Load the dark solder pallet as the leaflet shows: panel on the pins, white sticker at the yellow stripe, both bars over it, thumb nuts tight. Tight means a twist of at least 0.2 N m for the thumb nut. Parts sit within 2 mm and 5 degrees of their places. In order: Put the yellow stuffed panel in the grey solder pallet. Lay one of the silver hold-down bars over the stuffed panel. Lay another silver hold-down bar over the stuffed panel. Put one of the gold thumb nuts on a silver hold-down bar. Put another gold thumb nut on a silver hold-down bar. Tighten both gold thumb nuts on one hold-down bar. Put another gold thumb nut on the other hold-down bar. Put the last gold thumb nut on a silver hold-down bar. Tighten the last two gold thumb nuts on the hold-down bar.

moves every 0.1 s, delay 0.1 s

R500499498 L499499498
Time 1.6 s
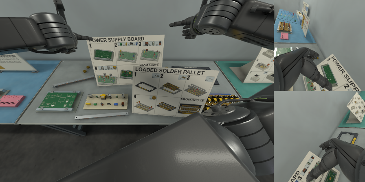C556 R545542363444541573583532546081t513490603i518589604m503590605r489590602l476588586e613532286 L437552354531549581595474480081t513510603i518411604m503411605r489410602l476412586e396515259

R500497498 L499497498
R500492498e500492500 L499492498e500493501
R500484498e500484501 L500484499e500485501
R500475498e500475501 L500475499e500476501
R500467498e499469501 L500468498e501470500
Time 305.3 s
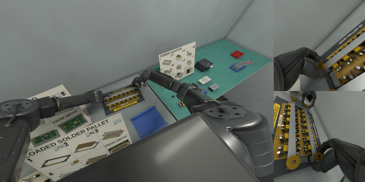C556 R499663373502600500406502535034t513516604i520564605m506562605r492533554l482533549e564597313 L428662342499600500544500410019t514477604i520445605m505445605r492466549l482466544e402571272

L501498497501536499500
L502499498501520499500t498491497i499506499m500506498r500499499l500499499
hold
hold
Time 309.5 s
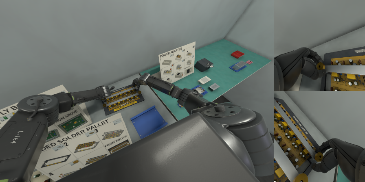C556 R498664372502600499439502579034t513515604i520562605m505562605r491534552l482533547e566603307 L428662343499600500587501450019t514477604i520446604m505444605r492467551l483467546e415575278

R501495504501441503500 L499499496501573499500t499489497r500499498
R498495502501454503500r500500502l500500501 L498499496501572499500e469484482
R496496500500471503500r500500502l500500501 L499498497501562499500e480485489
Ri501498500l500500501 L500498497501547499500
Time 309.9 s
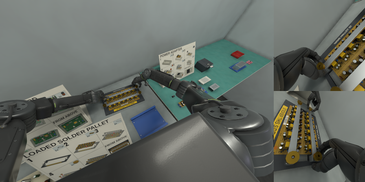C556 R499663373502600500403502524035t513516604i519564605m505562605r492534554l482533548e564596314 L429663342500600499527499404019t514477604i520446605m505445604r492466549l483467544e402571271

Rl500500501 L500498498501529500500t497489497r499499499l500499499
Rl501500501 L501498498501515500500
hold
Rl501500501
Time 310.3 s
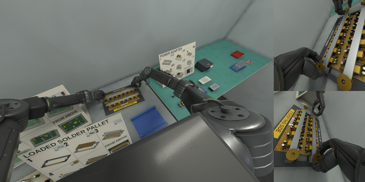C556 R498663373500600500401500511034t513516604i520562605m505562605r492534555l482533549e561595315 L429662342500600500486500401019t513476604i520446605m505444605r491465548l482466543e399568270

Rl500500501
hold
Rt500502500i500498500m500498500 Lt500492498i499503500m500505499r500499499l500499500
R500499498t500507500i500493500m500493500 L500499498500501500500t500497500i500501500m500502500
R500499497500501500500m500494500 Lt500501500i500499500m500499500r500501500l500501500
R500499496t500505499i499498499m500498499l500500499 Lt500501500r500501501l500501500
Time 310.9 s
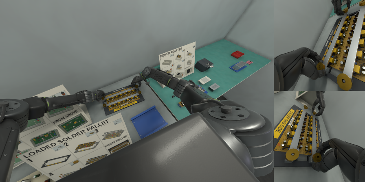C556 R498663373500600500401500511029t513518604i520560605m505560605r492534555l482533550e561595315 L429662342500600500485500401020t513477604i520446605m505443605r491464547l482466543e399567270

Rt501509498i499498499m500498499r500500498l500500498 L500500498500499500500t500502500i500498500m500498500
Rt501508498l501500498 L500500498500481500500t500502500i500498500m500498500
R499498498500502500500t501506499i500499500m500499500r500500497l501500498 L500500498500459500500t500505500i500495500m500495500l501500501e502526492
R500499499500519500500t502506499i500499500l501500498 L500499498500440500500i500495500m500497500r500500502l500500502
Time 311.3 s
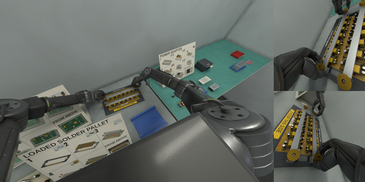C556 R498663373500600500401500512022t512522604i519556604m505556604r492534554l482533548e562595315 L429662342500600500487500401024t513479604i520443605m505441605r492465548l482467543e399568270

R500499498500540499500t502508498i500498500m500498499r500500498l500500498e521506488 L500499498500431500500t500504500i500496500m500498500r500501505l500500503e522530505
R500499497500557500500t502510498i500497500m500497499r500500498l500500498e523515479 L500498498501428500500m500499500l500501505
R499499496501566501500i500496499r500500498l500500498 L502499498501428501500i500499500
R498498497502570502500t502510498i499493499m500494499r500500498 L502499498500427501500r500500502l501500503e552521524
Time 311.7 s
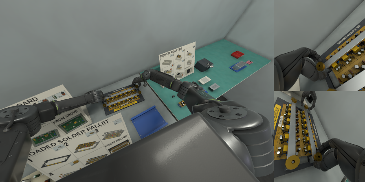C556 R499663373502600499409502541021t511523604i520557605m505557604r492533551l482533546e567597312 L429662342501600499551499414033t513483604i520438605m505438605r492466552l482467547e403577270

R498498498503573501500m500492498r500500498l500501498 L502500498499426501500r500500502e563511530
R499498499503575501500r500501498 L501500498499435501500e562500531
R500498500503576500500 L500499498499449502500r500500501e555494525
R500498500502567500500l500501499 L500497499500467502500r500500501
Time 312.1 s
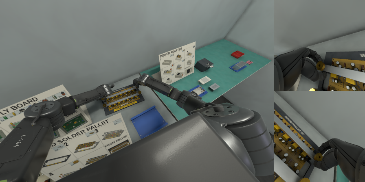C556 R498663372500600498461502592019t511524604i520555605m505557605r492534549l482534544e564606303 L429663342501600500596499473034t513484604i520438605m505437605r492466555l482467550e419581277

R501498502502552499500r500501499 L499496499
R501498501501534499500
R501498501
Ri500497499m500495498r499501499
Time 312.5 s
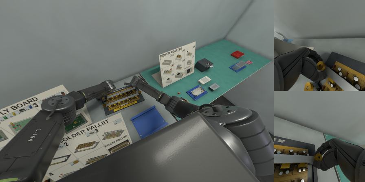C556 R498663373499600500517501599019t512523604i520554605m505556605r492535548l482535543e551612300 L429662342500600500600500500034t513484604i520438605m505437605r492467555l482467550e428580281

Rt501508498i500499499m500497499
Rt501510497i500498499
Rt501512497m500496498r500501500
Rt501511497 Lt500499500m500501500
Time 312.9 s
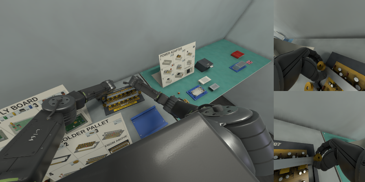C556 R498662373500600500528500596020t512522604i520554605m505555605r491536547l482535543e549612300 L429662342499600500600501501034t513484604i520438605m505437605r492466555l482467550e428580281

Rt500505499i500499500m500498499 L499499499t500493500i500506500m500507500
R501499500500501499500t500499500i500501500m500501500r500499500 L498499500t500491500i500508500m500509500
Rt500499500 L498499500500501500500t500495499i499502500m500502499
Rt500499500i500502500m500502500 Lt501493498i499503499m500502498r500500498l500500498
R500500499500484500500t500499500i500503500m500503500 Lt501489497i499503499m500503498
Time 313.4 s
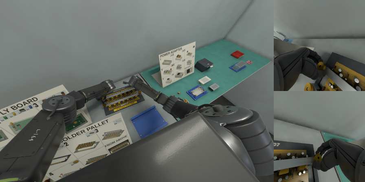C556 R498662374500600500528500596023t512520605i520555605m505556605r491535547l482535543e549612300 L428662342500600500600500501023t512478604i520443605m505443605r492467555l482467550e428580281

R500499498500462500500t500497500i500504500m500504500 L499499499t501491498r500500497
R501499498500442500500t500496500i500505501m500505501r500500503l500499503e549485509 L499499499501516500500t501493499l501500498e486492499
R501499497500430501500t500496500i500504501r500499503 L500499499501537500500t501491498i500503499r500500498
R501499497500426501500t500498500i500503500r500499506l501498505 L500499498500557500500t501490497i500504499m500504499r500500498l501500498
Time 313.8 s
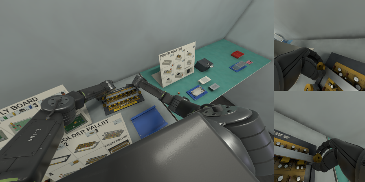C556 R498663373501600500500500600030t513517605i520559605m505560605r491535548l482535543e556611301 L428662343499600500600501498021t512477604i520444605m505444604r492467552l482467548e428580281

R501499497500424501500t500500499m500501500l500500503 L500499496500568499500t501489497r500500498l500500498e442486478
R502498499500425502500t500501500i500501500r500500504l500500502 L499499496499572499500r500500498e443490473
R503497502500427502500l500500501 L499499496500573499500t500488497m500505499r500500498l500500498e448489472
R501495504501437503500l501499502 L499499497501573499500t499489497r500499498e458484477
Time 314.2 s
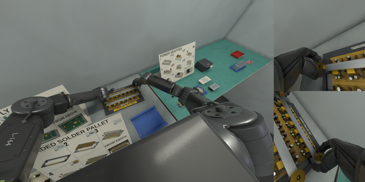C556 R498664372503600499422503562034t513516604i520562605m505563605r492534554l482534548e567601308 L428662343500600500573500432019t514476604i520445604m505444604r492467550l482467545e412575277

R499494503501450504500r500500501 L498499496501574499500t498489497l500499499
R497495501501466503500 L499499496501566499500l500499499e477484487
R497497499500481502500 L500498497500552499500e487488493
R498498498 L501498498501534500500r500499499l500499499
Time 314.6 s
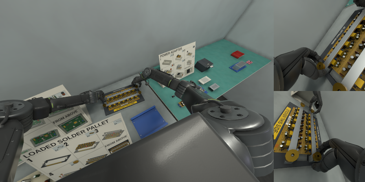C556 R499663374500600500401500515034t513516605i520563606m505563605r492534555l482533550e563596314 L429663342500600500507500400019t514476604i520445604m505444605r492466548l482466543e401570270

L501499498501519500500
hold
Lt498492498r499499499
Lt498494499i499502500m500504499
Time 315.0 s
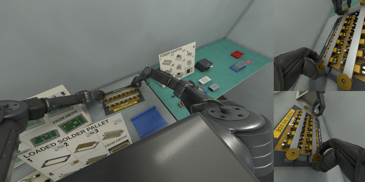C556 R498663373500600500401500511034t513516605i520562606m505563605r492534555l482533550e561595315 L429662342500600500485500401019t513476604i520445604m505444605r492465547l482465543e399568269

hold
Rt500501500i500499500m500499500 Lr500499500
R500499498500501500500t500506500i500493500m500493500 Lt499497499i500501500m500502499
R500499497t500509500i500491500m500491500 L500499499500501500500t501500500i501500500m500500499r500501500
R500499496t500506499i500497499m500497499 Lt500501500i500499500m500499500r500501500
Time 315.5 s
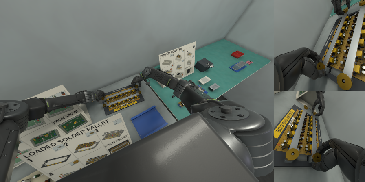C556 R498663373500600500401500511030t513518605i520560606m505561605r492534555l482533550e561595315 L429662342500600500485500401020t513477604i519444605m505443605r491464547l482465543e399568269

R499499496500501500500t501509498i499497499m500497499r500500498l500500498 Lt500502500i500498500m500498500
R499499497t502513496i499496498m500497498 L500500498500487500500t500502500i500497500
Rt502512497r500500497l501500498 L500500497500465500500t500503500i500496500m500497500e502520494
R500499498500513500500t502513497i500495499m500495499l501500498 L500500497500445500500t500505500i500496500m500496500r500501502l500501501
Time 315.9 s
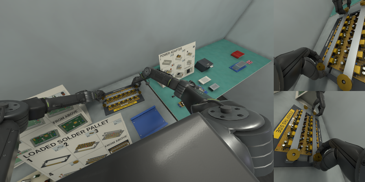C556 R498663373500600500401500512021t512522604i520556605m505555605r492534554l482533548e562596315 L429662342500600500489500401025t513479605i520442605m505441605r491465547l482465543e399568269

R500499498500534499500r500500498 L500499498500433500500i500497500r500501505l500502504
R500499497500553499500r500500498l500500498e524513481 L500498498501428500500i500498500r500501504l500501503e530528512
R500499496500565500500i499495499m499495498r500500498l500500498 L501498498501426501500l500500504
R499499497501571502500t503511497r500500498 L501499498501425501500r500500502l501500503
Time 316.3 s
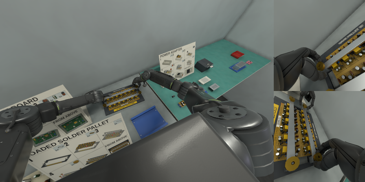C556 R499663373502600499410503545020t511523604i520556605m506556605r492534551l483533546e566596313 L429663342501600499554499416033t513484605i520438605m505438605r492466551l482467546e403577269

R499498498502574502500 L502500498500424501500l501501503e562513530
R499498499503576501500m500492497r500500498l500501499 L502500498499432501500r500500502e564502532
R499498499503577500500 L501499498499446501500r500500502e557493529
R499498500503570500500 L499497499500463502500l500500501
